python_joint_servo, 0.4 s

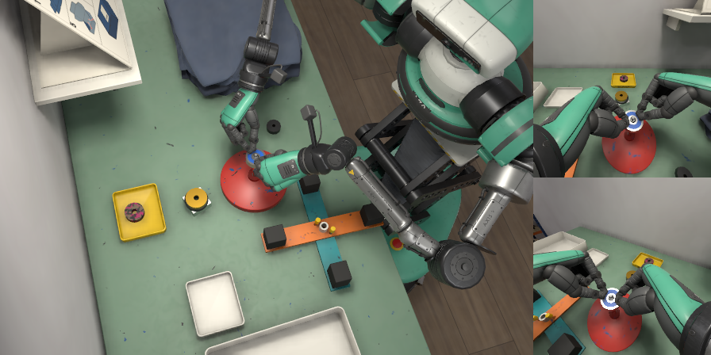R joints 102 72 -92 122 77 -41 68, 519 -132 154, 0 59 -81, 100 1 1, 0, tips 16 41 123, 17 49 125, 6 44 64, -10 42 57, -22 42 52. L joints 77 29 -66 113 43 -69 91, 517 -89 154, 1 -60 -80, -100 0 -1, 0, tips 16 -41 123, 17 -49 125, 6 -44 64, -10 -42 58, -22 -42 52. Torso joints 190. Camera 879 400 1369, -26 -33 -91, -84 54 5
right.servo_j([1.783, 1.265, -1.597, 2.131, 1.338, -0.708, 1.184])
right.gripper.move(0.000)
right.move_thumb(0.016, 0.041, 0.123)
right.move_index(0.017, 0.049, 0.125)
right.move_middle(0.006, 0.044, 0.064)
right.move_ring(-0.010, 0.042, 0.057)
right.move_little(-0.022, 0.042, 0.052)
left.servo_j([1.347, 0.503, -1.154, 1.972, 0.749, -1.196, 1.588])
left.gripper.move(0.000)
left.move_thumb(0.016, -0.041, 0.123)
left.move_index(0.017, -0.049, 0.125)
left.move_middle(0.006, -0.044, 0.064)
left.move_ring(-0.010, -0.042, 0.058)
left.move_little(-0.022, -0.042, 0.052)
torso.move(0.190)

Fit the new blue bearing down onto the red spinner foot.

right.servo_j([1.755, 1.255, -1.614, 2.121, 1.303, -0.685, 1.195])
right.move_thumb(0.019, 0.067, 0.111)
right.move_index(0.023, 0.023, 0.111)
right.move_middle(0.006, 0.045, 0.063)
right.move_ring(-0.010, 0.043, 0.056)
right.move_little(-0.021, 0.042, 0.051)
left.servo_j([1.339, 0.506, -1.189, 1.957, 0.729, -1.169, 1.598])
left.move_thumb(0.018, -0.068, 0.111)
left.move_index(0.022, -0.024, 0.111)
left.move_middle(0.006, -0.045, 0.063)
left.move_ring(-0.011, -0.043, 0.056)
left.move_little(-0.022, -0.042, 0.051)
torso.move(0.188)
